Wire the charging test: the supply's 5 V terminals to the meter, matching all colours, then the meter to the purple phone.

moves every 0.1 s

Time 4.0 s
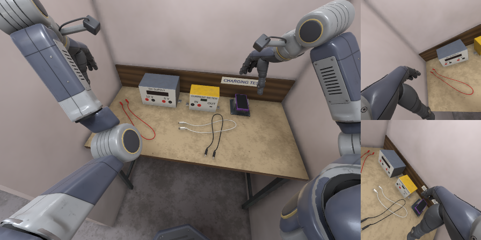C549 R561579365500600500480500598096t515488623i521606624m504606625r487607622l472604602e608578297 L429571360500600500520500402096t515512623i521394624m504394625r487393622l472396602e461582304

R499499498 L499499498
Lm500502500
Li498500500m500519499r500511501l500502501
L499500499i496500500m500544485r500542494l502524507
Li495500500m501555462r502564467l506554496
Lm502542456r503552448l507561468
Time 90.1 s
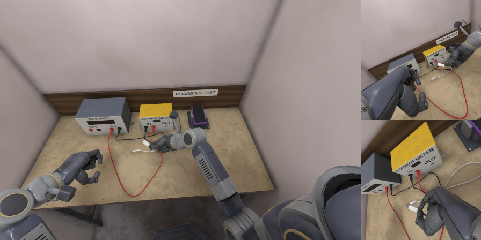C549 R468647342408535482513571570000t518537608i519552609m506545563r490543556l478541551e546633264 L432627309530593522503523403011t518471606i518435608m506456574r490460566l479461560e454632225

R517503502480520508500
R516503502479520508500
R515504503479521508500
R514504503479521508500
R513505503479520508500
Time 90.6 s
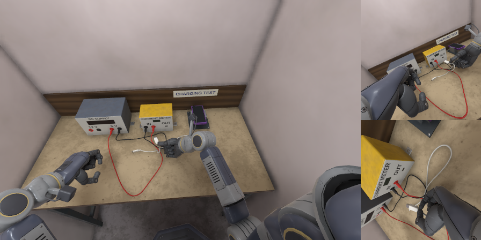C549 R476649345402518510520594529000t518537608i519552609m506545563r490543556l478541551e547633259 L432627309530593522503523403011t518471606i518435608m506456574r490460566l479461560e454632225

R512505503480520508500
R510506503480520507500
R509506504481518506500
R507508505486513505500
R505508506491509503500
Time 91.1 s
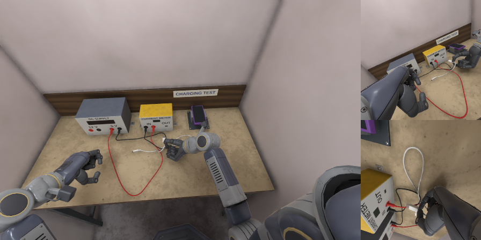C549 R481652348408514536511599492000t518537608i519552609m506545563r490543556l478541551e547633258 L432627309530593522503523403011t518471606i518435608m506456574r490460566l479461560e454632225

R503505503
R502501501499501501500
hold
R500499499
R500499500501500499500
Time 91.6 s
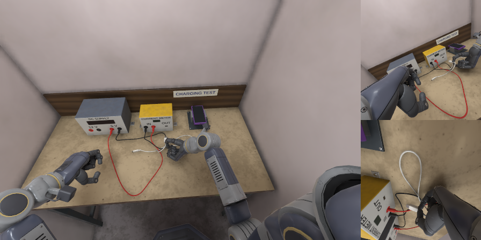C549 R483654349409513540508599486000t518537608i519552609m506545563r490543556l478541551e547633259 L432627309530593522503523403011t518471606i518435608m506456574r490460566l479461560e454632225

R500500507502500498500
R500501514504499496500
R500504520507498493500
R501505523509498491500
R501504522509499491500
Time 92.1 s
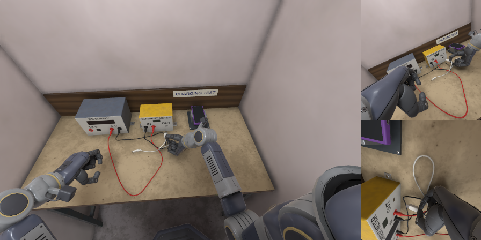C549 R483656358410519540518598495000t518537608i519552609m506545563r490543556l478541551e545633265 L432628309530593522503522403011t518471606i518435608m506456574r490460566l479461560e454632225

R501503520507499493500
R500501515
R500500510
hold
R500499501
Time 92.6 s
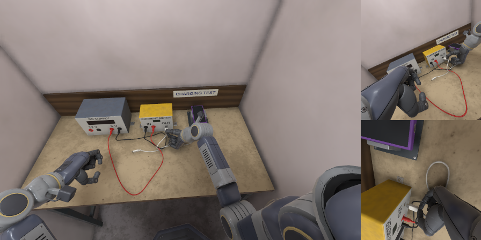C549 R483657365411522540524597502000t518537608i519552609m506545563r490543556l478541551e543632270 L432628309530593522503523403011t518471606i518435608m506456574r490460566l479461560e454632225

hold
hold
R501500500
R501500502500501501500
R502499506
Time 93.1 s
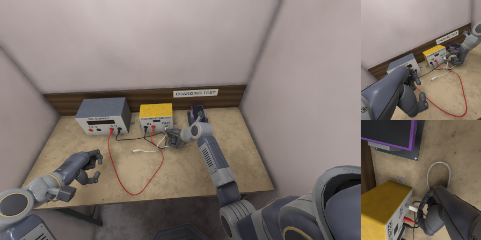C549 R483657366411521540524597501000t518537608i519552609m506545563r490543556l478541551e543632271 L432628309530593522503523403011t518471606i518435608m506456574r490460566l479461560e454632225

R502498508
R501498506501500500500
Rt503519488i504484488
Rt503522485i504481485
Rt504524483i505479483
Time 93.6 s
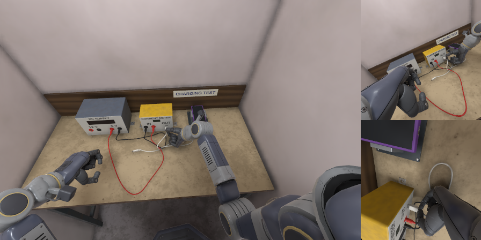C549 R483657368411521540524597502000t517537607i519552609m506545563r490543556l478541551e542631273 L432627309530593522503523403011t518471606i518435608m506456574r490460566l479461560e454632226

Rt504527479i506476479
R501498506t505529476i507475476
R501497507501501500500
R501497508r500500499
R501497508
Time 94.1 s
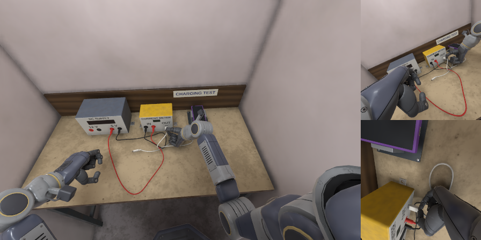C549 R483657369411521541524597502000t517537607i519553609m506545563r490543556l478541551e542631273 L432627309530593522503523403011t518471606i518435608m506456574r490460566l479461560e454632226

R501497508501501501500
R501497508
hold
hold
R500498504t505526480i506476479
R499499501500500499500t504523484i505479483l500501500
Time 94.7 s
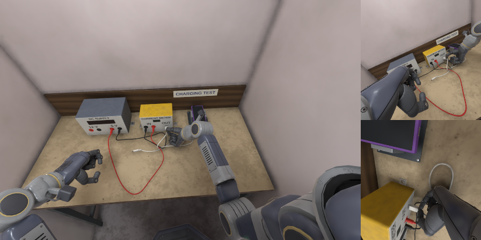C549 R483657369411521541524597502000t517537608i519553609m506545563r490543556l478541551e542631273 L432627309530593522503523403011t518471606i518435608m506456574r490460566l479461560e454632226

R499499500500500496500t503519488i504483487
R500498500500500491500t502517490i503485489
R499497500499500484500t502515491i503486490
R499496500499501479500t502514492i503487491
R499496499499502476500t502513492i503488491
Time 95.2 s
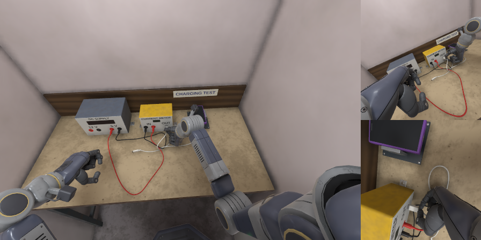C549 R483657368420544541548588500000t517538607i519553610m506545563r490543556l478542551e540630276 L432628309530593522503523403011t518471606i518435608m506456574r490460566l479461560e454632225

R499496499499502475500t502512493i503488492
R498497499499502475500
R498497499499503475500t501510495i502489493
R499497498499503475500t501509496i502490493
R499498498500503476500t501509495
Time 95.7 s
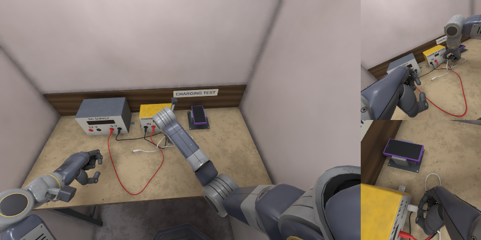C549 R484657367451576543583556495000t518539607i521553610m506545563r490543556l478542551e532625287 L432628309530593522503523403011t518471606i518435608m506456574r490460566l479461560e454632225

R498498500501503476500t501510495i501489492
R497497500501503476500
R497498500500503476500
R498499499500503477500t501507497i502491493
R499498499501502482500t501504498i502493494l501499500
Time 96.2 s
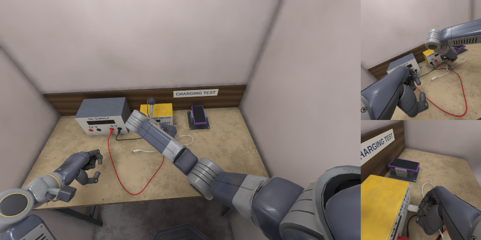C549 R484657368488589545598518490000t517540606i518554611m506545563r490543556l478542551e519615295 L432628309530593522503523403011t518471606i518435608m506456574r490460566l479461560e455632225

R500498499501502489500m500500501r500500501l501499501
R501499500500501500500m500500502
R502499501500500509500r500500502l501500502
R502499501500500508500t500504499i501492494
R501500501t500505498i501491494
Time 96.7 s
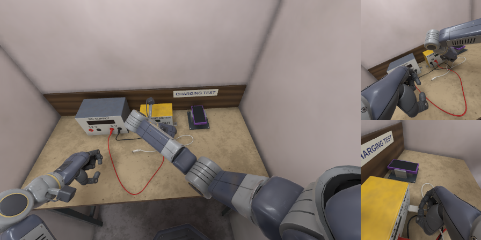C549 R484657368490589545598517489000t518540605i519555610m506545564r490543558l479541552e518614296 L432627309530593522503523403011t518471606i518435608m506456574r490460566l479461560e454632225

Ri502490493m500500499r500500499l500500499
Ri502491494
R501499501t501506498i502489493
R500498504501499501500t501508497i500488492
R500499506t502509496i502487491r500500499
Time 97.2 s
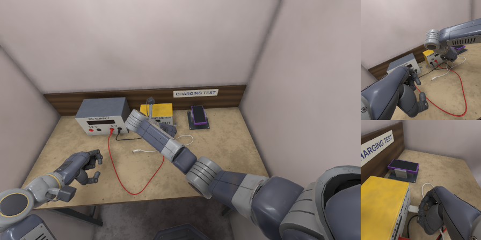C549 R484657368490589545598517489000t516542605i519553610m506545564r490543557l478541551e518614296 L432627309530593522503523403011t518471606i518435608m506456574r490460566l479461560e454632225

R500498507t503510495e502497506
R499497509i503486490m500500499
R499497511502500502500
R499497512
R499498512502499501500t503508496
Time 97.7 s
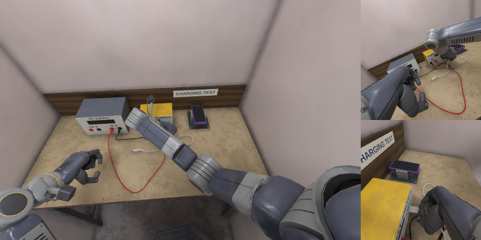C549 R484656370489588546598518489000t516543604i519554609m506545563r490543556l478541551e519613299 L432627309530593522503523403011t518471606i518435608m506456574r490460566l479461560e454632226

R499498510i503486491
hold
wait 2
R499499508
R500499505501500501500
R501499502500500500500
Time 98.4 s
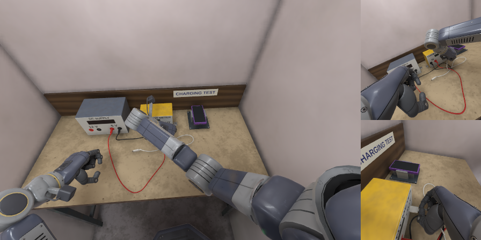C549 R484656370489588546598518489000t516542604i519554610m506545563r490543556l478541551e519613299 L432627309530593522503523403011t518471606i518435608m506456574r490460566l479461560e454632227

R501500499
R501500498500500500500
R501500497
hold
Rt502506497i502490493m500501500
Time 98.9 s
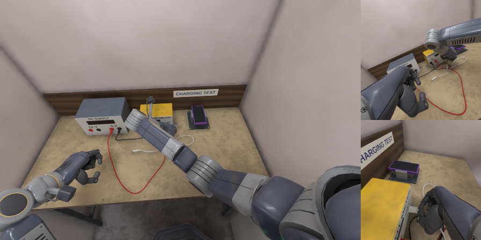C549 R484656369490588546598517488000t517541606i519550608m506545563r490543556l478541551e519614297 L432627309531593522503522403011t518471606i518435608m506456574r490460566l479461560e454632225

Rt501505497i501493496
Rt502506497i502493495
Rt502507497i501492495m500500501
Rt502508496i500492494
Ri502491494m500499501r500500501
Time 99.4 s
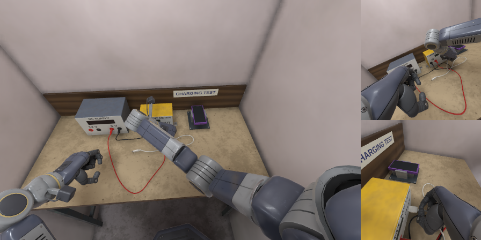C549 R484656369490588546598517488000t517541606i519550608m506545563r490543556l478541551e519614297 L432627309531593522503523403011t518471606i518435608m506456574r490460566l479461560e454632225

Ri502492494m500499501l500500501
Rt501502498i500498497m500499504r500498502l501499503
Rt501493500i499509499m500499507r500498506l500499503
Rt501488501i498514500m500500509r500499505l500499504
Rt500488502r500499503
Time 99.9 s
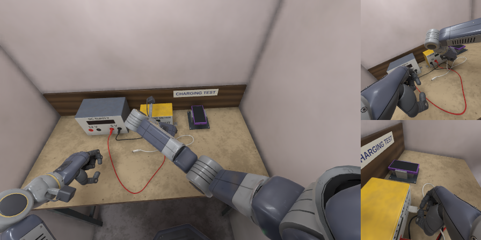C549 R484656369490588546598517488000t517538605i519555607m507543569r490541561l478540554e519614297 L432627309531593522503523403011t518471606i518435608m506456574r490460566l479461560e454632225

Rt500493501m500499503r500500502
Ri500503500m500500502r500500502l500500502
Ri500501500r500500502
Rr500500502
Rr500500502l500500501
R501498499
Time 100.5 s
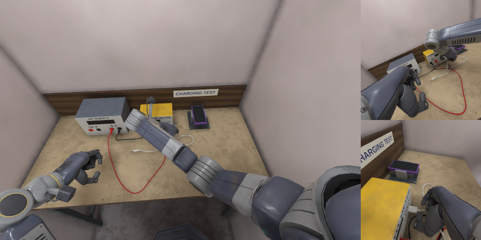C549 R484656369490588546598517488011t517529607i518565608m507544574r490540565l478540558e519614297 L432627309531593522503523403011t518471606i518435608m506456574r490460566l479461560e454632225

R501496498l501499502
R502493496
R503488493
R500483492500498500500t500501500i500499500
R489481497500493499500
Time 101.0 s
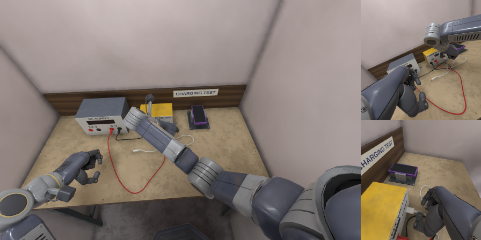C549 R484650366489588546598517491010t517529607i518565608m507544574r490541566l479539560e520615296 L432627309531593522503523403011t518471606i518435608m506456574r490460566l479461560e454632225

R480483502500486498500
R479488502500478497500
R481492501501472497500
R484495499501470497500
R484497497501470497500
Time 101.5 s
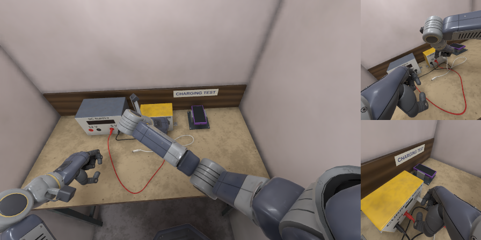C549 R473645367476589539594512531010t518529607i518564608m507544574r490541566l479539560e522616296 L432627309531593522503523403011t518471606i518435608m506456574r490460566l479461560e455632225

R483499496502470498500
R483500496503470498500
R483501495503470498500
R484503494503471498500
R485504493503471498500e519508495
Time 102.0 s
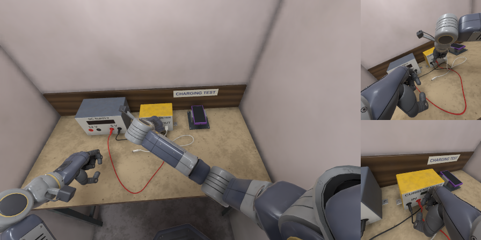C549 R462646364461589523558505581009t518530607i518564608m507544574r490541566l479539560e530622292 L432627309531593522503523403011t518471606i518435608m506456574r490460566l479461560e454632225

R487505492503470498500
R489506491503470499500
R490507490503470500500
R492508489504470500500
R494510488504470500500
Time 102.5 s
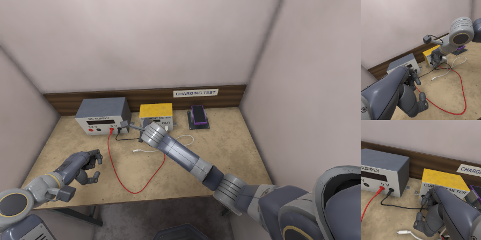C549 R456650359455589505510499599009t518530607i518564608m507544574r490541566l479539560e540626288 L432627309531593522503523403011t518471606i518435608m506456574r490460566l479461560e454632225

R497512486503472500500
R501512484503476501500
R506513482502485501500
R508512484501493500500
R505507490
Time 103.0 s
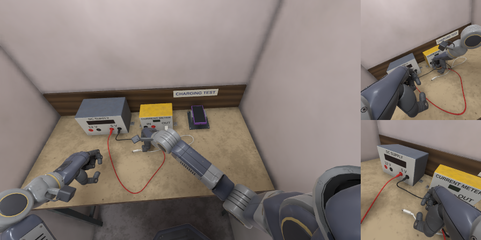C549 R457657350455589493474495597009t518530607i518564608m507544574r490541566l479539560e547629280 L432627309530593522503523403011t518471606i518435608m506456574r490460566l479461560e454632225

hold
hold
hold
hold
R498506498
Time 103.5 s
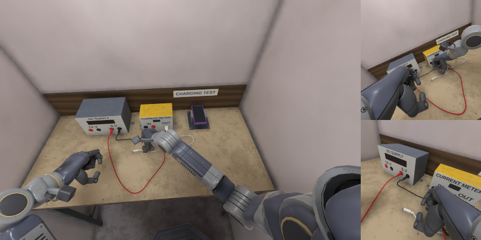C549 R457657349455589493474495597009t518530607i518564608m507544574r490541566l479539560e547630280 L432627309530593522503522403011t518471606i518435608m506456574r490460566l479461560e454632225

R494514497
R491519497501499500500
R490519497t500504500i500496500
R491516497i501495500
R494512497t500504500i501495500
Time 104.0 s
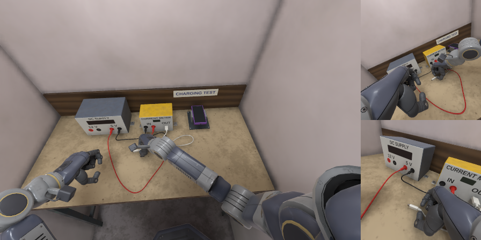C549 R452667348455589493474495596004t518533607i518561608m507544574r490541566l479539560e546629280 L432627309530593522503523403011t518471606i518435608m506456574r490460566l479461560e454632225

Ri501495500
R500501499t500502500i500495500
Ri500495500
Rt500502500i501495500
Rt500503500i501495499
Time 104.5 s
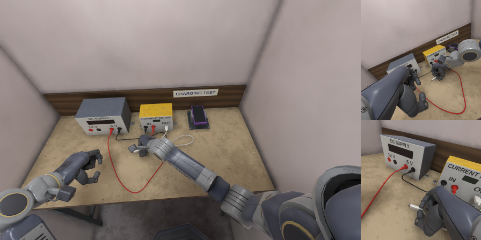C549 R451668348455589493474494596000t518535606i519554608m507544574r490541566l479539560e545629280 L432627309530593522503523403011t518471606i518435608m506456574r490460566l479461560e454632226

Rt500503500i500499500
Rt500502499i500497498
Rt500508496i501491495m500500497r500500498l500500498
R501500498t501514491i503485490r500500497
R503494494t503522485i505479483m500500497l501500497
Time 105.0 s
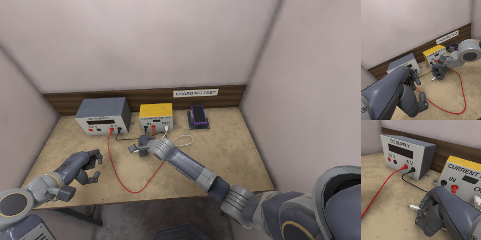C549 R452667348455589493474495596000t518536606i519553608m507544572r490541564l479539558e546629280 L432627309531593522503522403011t518471606i518435608m506456574r490460566l479461560e454632225

R507487487500501501500t503523484i505478482m500500497r500500497
R516478480498503501500t502520488i504481486m500500497r500500497l501501497
R524474476494506502500t502516491i504484489m500500497
R529476479488513504500t501515491i503485490m500500497r500500497l500500498
R531480484483519506500t502518489i504483487m500500497l500500498
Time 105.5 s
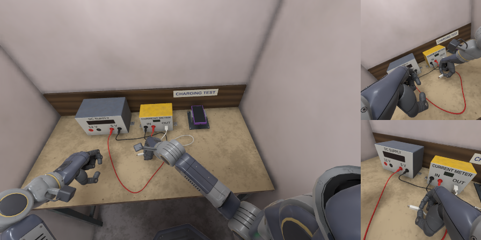C549 R462656337449586489489506599000t518537607i519552609m507544567r491540560l479540554e549632269 L432627309531593522503523403011t518471606i518435608m506456574r490460566l479461560e454632226

R532485489480521507500t503520487i505481485m500500497r499500497l500500498
R532488492479522508500t503522485i505479483m500500497l500501498
R533490495479522509500t504525482i506477480m500500497r500501498l500501498
R535492497479522509500t504527480i506476478m500501498
R537494499479522510500l500501499
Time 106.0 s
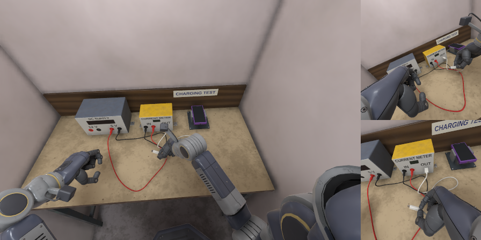C549 R480650334430570484524544586000t518537607i519552609m507545563r490541557l479541551e551633260 L432627309531593522503523403011t518471606i518435608m506456574r490460566l479461560e454632226

R538496501480522510500r499501499
R538498503480521510500
R538498505480521511500t504525482i506477480m500500499r499501499
R539500506480520512500t504524482r500502499
R539502507480520512500t503521486i505480484m500501498l500501499
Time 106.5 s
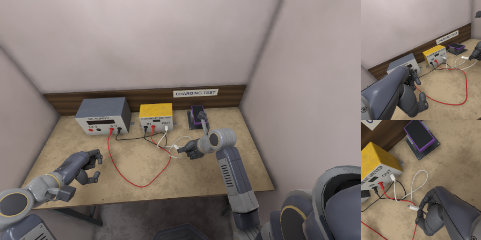C549 R500648337412547494539578549000t518537607i519552609m507545562r490543556l478542551e550633255 L432627309530593522503523403011t518471606i518435608m506456574r490460566l479461560e454632226

R538503509481520513500t502516490i504484488r500501498
R536503511481520514500t501514491i503486489r500501499
R534505512481519514500m500500501
R532506513481519514500
R529506514482518515500
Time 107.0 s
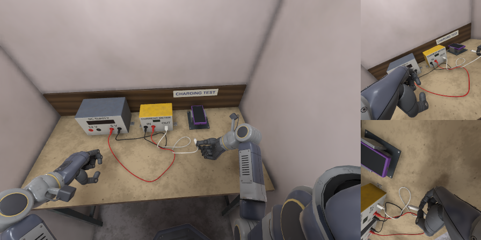C549 R519650344404523516524597504000t517537607i519552609m507546562r490544555l478543550e550633260 L432627309530593522503523403011t518471606i518435608m506456574r490460566l479461560e454632225

R525507515484517514500
R518509516488512510500
R512509516493507506500e508498514
R506505510497503503500
R502501503
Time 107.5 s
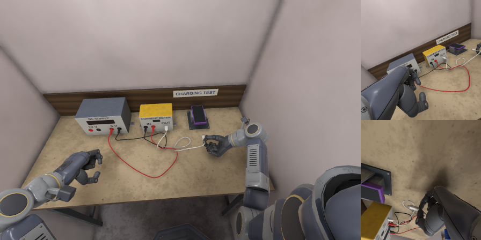C549 R526654352405513528509599485000t517537607i519552609m507546562r490544555l478543550e553633266 L432627309530593522503522403011t518471606i518435608m506456574r490460566l479461560e454632225

Ri503486490m500499500r500499501l500499501
hold
hold
hold
R500500506
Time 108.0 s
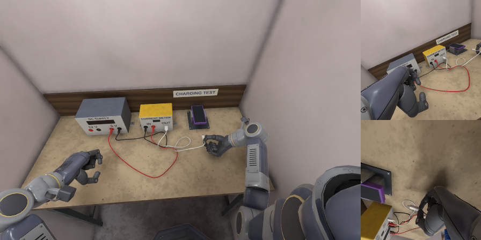C549 R526654353405513528509599485000t517537607i519552609m507545562r490543556l478542551e553633267 L432627309530593522503523403011t518471606i518435608m506456574r490460566l479461560e454632225

R499501514500501500500
R499503521499501500500
R499504524
R499503524499500499500
R498502521
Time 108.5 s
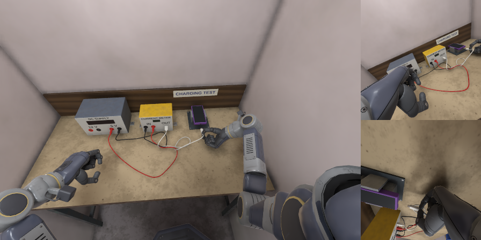C549 R526655364405513529509598484000t517537607i519552609m507545562r490543556l478542551e555630277 L432627309530593522503522403011t518471606i518435608m506456574r490460566l479461560e454632225

R499501516
R500500511
R500499505
hold
hold
R499500500499500500500
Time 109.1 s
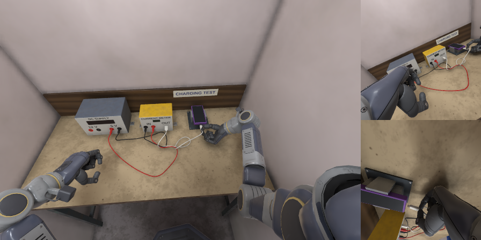C549 R525656369405514529510598484000t517537607i519552609m507545562r490543556l478542551e556628282 L432627309530593522503523403011t518471606i518435608m506456574r490460566l479461560e454632225

R499500503
R500499506
R501498508
R501498506501501500500t503516491i504485489l501500500
Rt504518489i504482487
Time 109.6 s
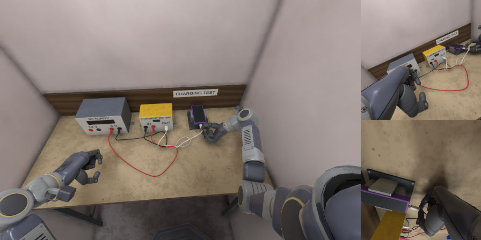C549 R525656372405514528509598483000t515537607i519553609m507545562r490543556l478542551e557627285 L432627309530593522503523403011t518471606i518435608m506456574r490460566l479461560e454632226

Rt505520486i505480484
Rt505523484i505478482
Rt506526481i506476478
R501498506t506527480i506475477
R501497508
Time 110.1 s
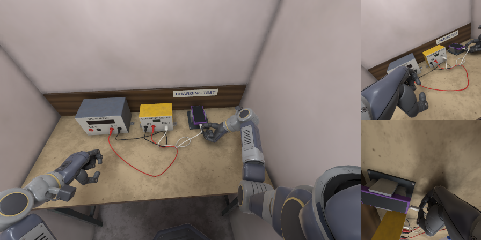C549 R525656372405514528509598483000t515538607i519553610m507545562r490543556l478542551e557627285 L432627309530593522503523403011t518471606i518435608m506456574r490460566l479461560e454632226

R501497509502501500500i507474477
R502497510
hold
hold
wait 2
R501497504
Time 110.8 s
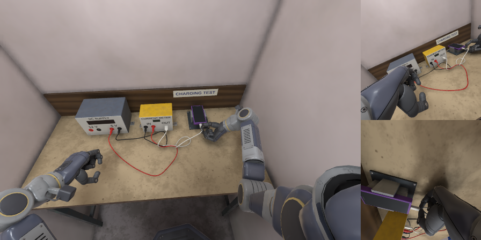C549 R525656374405514529509598483000t515539607i519554610m507545562r490543556l478542551e557627286 L432627309530593522503523403011t518471606i518435608m506456574r490460566l479461560e454632226

R500498503
R500499501500500500500
R500500499
R500500498
hold
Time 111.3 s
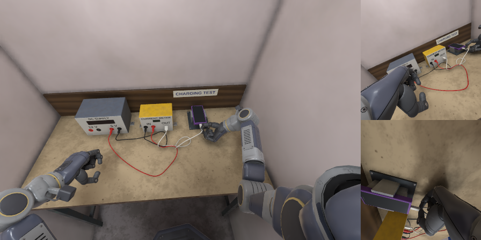C549 R525656373405514529509598483000t515538607i519553610m507545562r490543556l478542551e557627285 L432627309530593522503522403011t518471606i518435608m506456574r490460566l479461560e454632226

Rt507525481i507475477
R499500498t506521485i506478482r500501499
Rt505517488i505481485m500501499l500501499
Rt504515490i504483488
Rt504516489i504483487m499500500
R500499499t503511492i502489491m500499503r500499502l501499502
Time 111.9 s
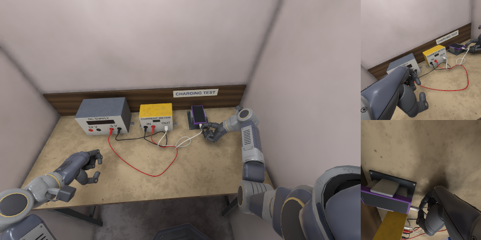C549 R525656372405514529509598483000t516537608i519553610m507546561r490544555l478543550e557627284 L432627309530593522503522403011t518471606i518435608m506456574r490460566l479461560e454632225

R500499500t502501498i500502496m500498508r499499505l502497504
R501499501500501500500t502494499i499510498m500499511r500497509l501497508
R502499500500503500500t502492501i498512499l500498505
R503500498499506500500t501491501i498512501m500500506r500499503
R506502497499508500500t500496500i498511501m500500502r500500502l500500502
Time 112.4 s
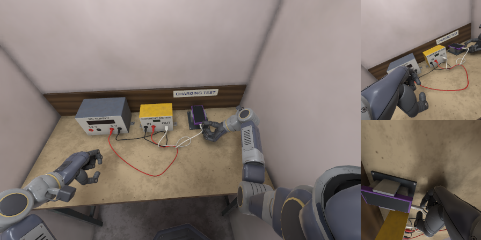C549 R526655373406514532509598483005t518531607i519559607m506544573r490540564l479539557e556628284 L432627309530593522503523403011t518471606i518435608m506456574r490460566l479461560e454632225

R509502495499511500500i498510501r500500502
R513502493499513500500t500501499i498510501
R518502492500514501500l500500501
R520500490500513501500t499496500i498512500
R515489481500509501500t499488501i497521499
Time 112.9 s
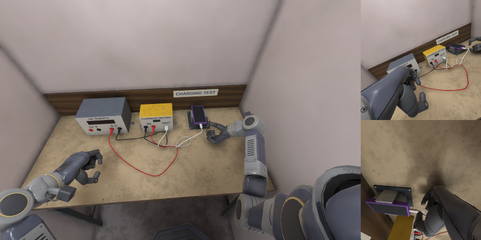C549 R533654371417514553505598481011t518529606i517567607m507544574r490540566l478539559e554631274 L432627309531593522503523403011t518471606i518435608m506456574r490460566l479461560e454632226

R507476472t498487501i496524499
R503464468t499489501i498512500
R502461467t499495501i500498502
R502467471500499500500i501492502
R501475479
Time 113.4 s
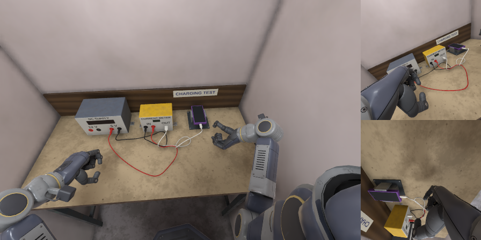C549 R535639357419514556504598481034t516515608i515585608m506544574r490540566l478539559e551633264 L432627309530593522503523403011t518471606i518435608m506456574r490460566l479461560e454632226

R500487489
R500496496i500499500
R500499499i500499500
hold
hold
